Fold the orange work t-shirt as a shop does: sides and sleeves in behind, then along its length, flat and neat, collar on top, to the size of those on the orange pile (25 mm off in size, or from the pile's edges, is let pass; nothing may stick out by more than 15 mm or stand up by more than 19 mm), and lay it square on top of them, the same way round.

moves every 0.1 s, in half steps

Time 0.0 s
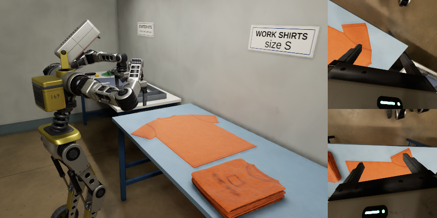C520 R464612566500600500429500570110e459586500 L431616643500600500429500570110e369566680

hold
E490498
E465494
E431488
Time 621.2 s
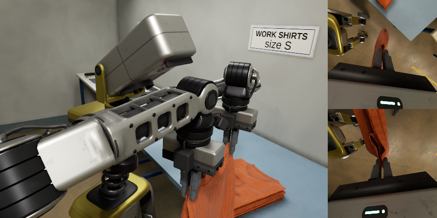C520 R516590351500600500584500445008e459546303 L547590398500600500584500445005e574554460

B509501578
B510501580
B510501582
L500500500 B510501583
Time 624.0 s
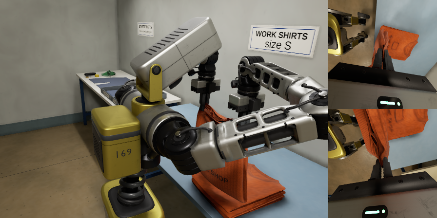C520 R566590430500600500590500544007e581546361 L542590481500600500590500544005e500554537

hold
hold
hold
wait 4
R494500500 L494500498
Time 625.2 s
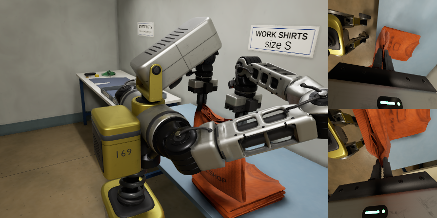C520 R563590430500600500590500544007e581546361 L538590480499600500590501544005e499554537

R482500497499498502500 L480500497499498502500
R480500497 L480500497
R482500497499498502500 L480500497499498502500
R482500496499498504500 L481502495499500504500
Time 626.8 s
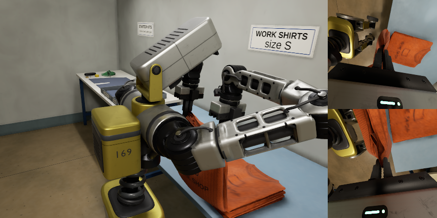C520 R549597427492600496588509546007e581547363 L523597477493600496589509545005e494557541

R500518500499500502500 L498518499
R500518500e501504503 L500518500
R500516500 L500516500
R500514500 L500514500499498502500
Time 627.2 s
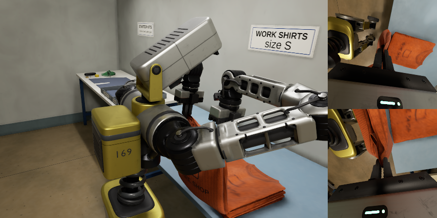C520 R549601427491600496588510546007e582548363 L523601477491600495589510545005e494559541

R500514500499500502500 L500514500
R500514500 L502514501
R500512500 L500512500e497500501
Le496494500
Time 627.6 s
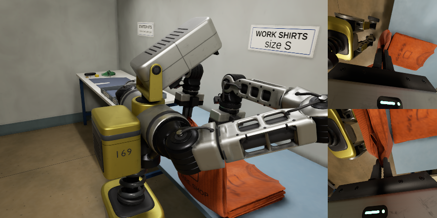C520 R549604427491599495588511545007e583550363 L523604477491599495588510546005e494560542

hold
L500500500
hold
hold
R500500500
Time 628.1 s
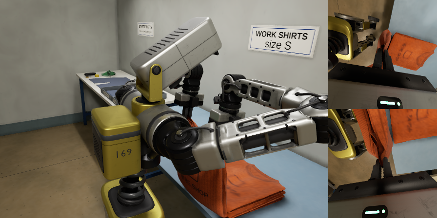C520 R549604427491599495588510545007e583550363 L523604477491599495588510546005e494560542

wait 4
R506502502 L505500504
R511504506 L511504506
R514504507 L514506507
R516504508 L516506508500502500500
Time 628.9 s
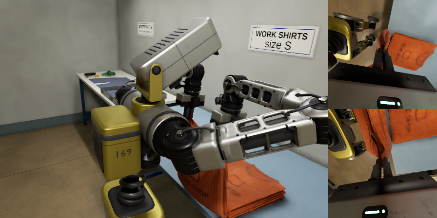C520 R551604428490599495588511545007e583551364 L525604478491599495588511546005e494561542

R518506509 L517506511
R517508511497498501500 L519508511499500502500
R519508511 L521508512
R522510510 L522510510
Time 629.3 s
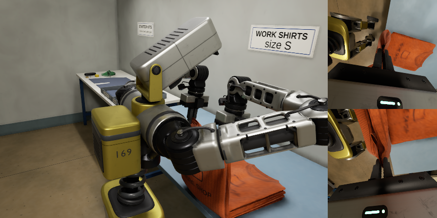C520 R555606430490599494588512546007e584552365 L529606480490599495588512545005e495562542

R522510510 L522510510
R523512513499500502500 L524510511499500502500
R525514513 L525512513
R525514513499500502500e502504505 L525514513499500502500
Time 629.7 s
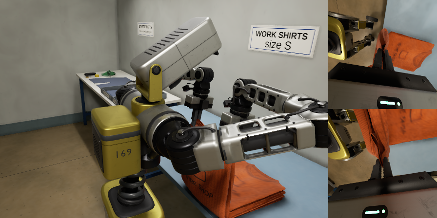C520 R560609433489599494588513546007e585555367 L534609483489599494588513545005e496565542

R526514512499500502500 L526516512499500502500
R527516512499500502500 L526518512497500503500
R527518512499500504500 L527518514
R527520514 L529518515499500502500
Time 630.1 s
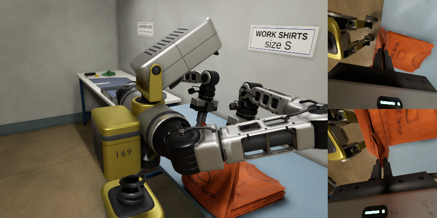C520 R566612436487599493588515545007e586557368 L540612485487599493588515545005e498567541

R527520512499500502500 L527520512499500502500
R527520512499500504500 L527520512499500504500
R527518512 L527520512
R525520513499500502500 L526520512499500502500
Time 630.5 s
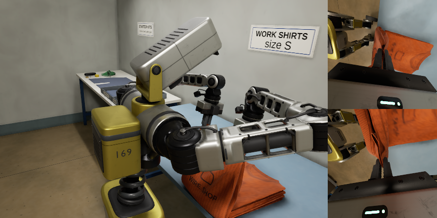C520 R572617438484598492588518545007e587560371 L546617488484598492588518545005e501570540

R526520512499500502500 L524520511
R526520512 L526520512499500502500
R524520511499500502500 L526520512499498502500
R524520511499498502500 L524520511499498502500e511502493
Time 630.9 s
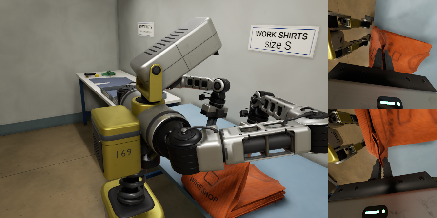C520 R577621441483598491587519545007e587563374 L552621491483598491587519545005e504572539

R522520510499498502500 L522518510497500501500
R520518510499500502500 L522518510497500501500
R520518510499500502500 L520518510499500502500
R518518509497500501500 L518518509
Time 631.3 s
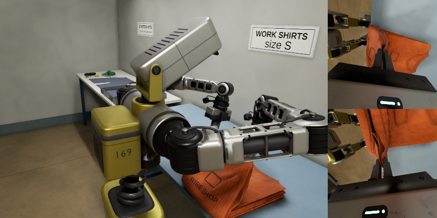C520 R582625443482598491587521545007e588566377 L557625493481598490587521545005e506574537

R516516508497500501500 L516516508499500502500
R516514508499500502500 L514516507
R514514507 L512514507
R511512504 L511512504
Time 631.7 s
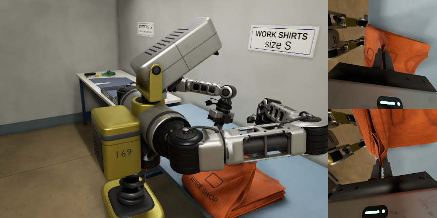C520 R586629445480598490587522545007e588568379 L560629495480598490587522544005e508575536

R506506502 L507506503
R502502501
hold
R500500500499500502500 L500500500499500502500
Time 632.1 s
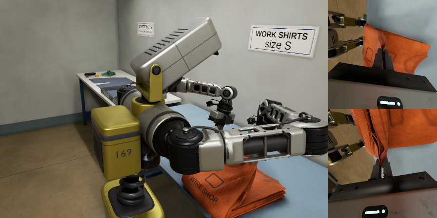C520 R586630445481598490587522545007e588568380 L561630495480598490587522544005e508576536

hold
hold
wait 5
R498498499 L498498499 B501500500
R495500496 L495498496 B503500500
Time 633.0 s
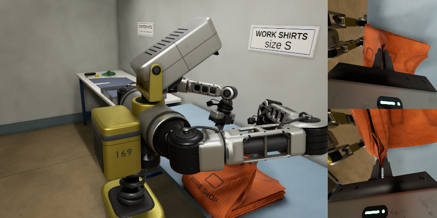C520 R586630445480597489587523545007e588568380 L561630495480597490587523544005e509576536

R491500495 L491500495 B505500500
R489500494 L489500494 B507500501
R486500493 L486500493 B508500501
R482500491 L482500491 B510500501
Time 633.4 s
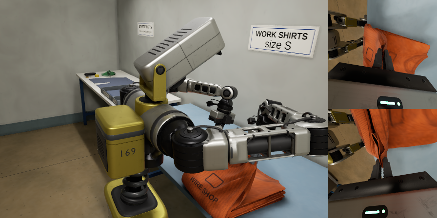C520 R586630445480597489587523545007e591568380 L561630495480597490587523544005e510576538

R479498488 L479500488 B512500501
R477498487e499490485 L477500487 B513500502
R475500486 L477502487 B514500502
R472500483 L475500486 B515500501
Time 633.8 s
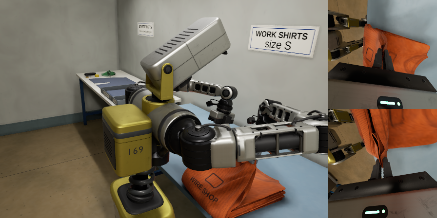C520 R586630445480597489586522545007e596567380 L560630495480597490586522545005e512576542

R472500483 L474500484500502500500 B516500501
R474500484500502500500 L474500484 B516500502
R473500486 L473500486 B515500502
R472500485 L473500486 B515500501
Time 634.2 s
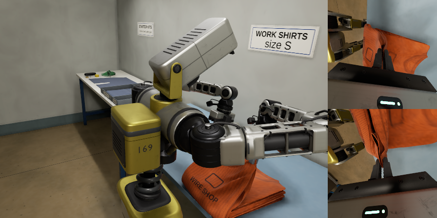C520 R586630446481598490587522545007e602566380 L561630495480597490587522545005e515576546

R474500484499500502500 L474500484e492492503 B515500501
R476500484 L476500484 B514500502
R477500487 L479498488 B513500502
R479498488 L480498490 B512500501
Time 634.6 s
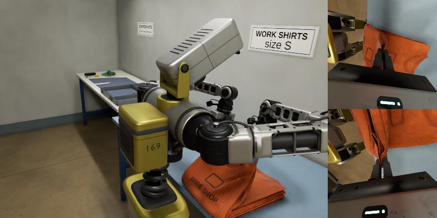C520 R586630445480597489586523545007e608567381 L561630495480597490587522545005e519575550

R483498489 L483500489499502502500 B510500501
R487500490 L487500490 B508500501
R488500493500502500500 L490500492 B507500501
R491500494 L493500495 B505500500
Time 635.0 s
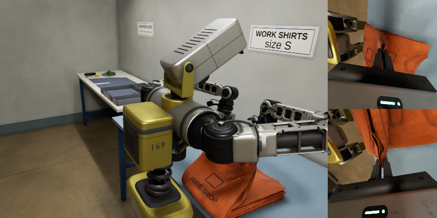C520 R586630445480597490587522545007e612566381 L561630495479597490587523544005e521576552

R495500496 L497500497
hold
hold
hold
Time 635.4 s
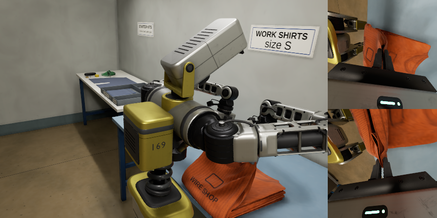C520 R586630445480597490587522544007e612566381 L561630495479597490587523544005e522576552

hold
hold
R506504502 L505504504
R513510505499500502500 L512508507
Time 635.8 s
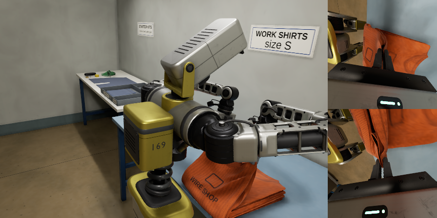C520 R587630445480597489587523544007e612567381 L562630495479597490587523544005e522576552

R519514507 L518512509
R520516508 L520516510
R522516511 L520516510
R521516512 L522518511
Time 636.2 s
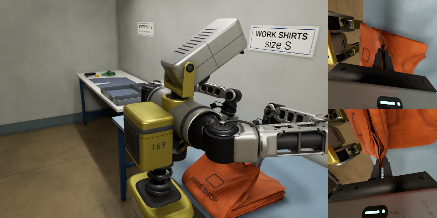C520 R592634447479597489587524544007e612569382 L566634497479597489587523544005e524578551

R523518513499500502500 L523518511499498502500
R525520512 L523520511
R526520510 L525522512
R525520512 L525522512
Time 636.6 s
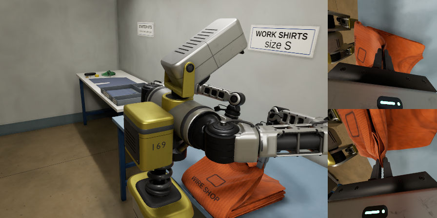C520 R597638450478597489586524544007e613571385 L571638500478597489586525545005e526580550

R525522512499498502500 L525520512499500502500
R527524513 L525522512
R527524513499500502500 L525524512
R525524512 L525522512
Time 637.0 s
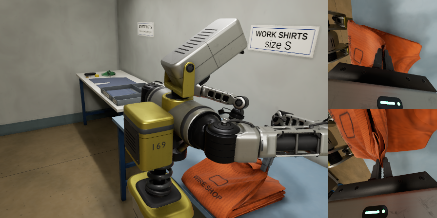C520 R603643453477596488586526544007e613575389 L577643503477597488586526545005e529582548

R523522511499500502500 L523522511499500502500
R523522511 L523524511
R522522511499500502500 L523524511499500502500
R522522511 L522522511497500501500
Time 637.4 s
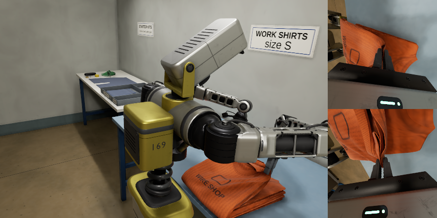C520 R608648455475596487585528544007e613578392 L582648505475596488585528544005e532585545

R520522510499500502500 L520520510
R520520508 L520520510499500502500
R519520507499500502500 L519520507
R517520507 L515520506499500502500
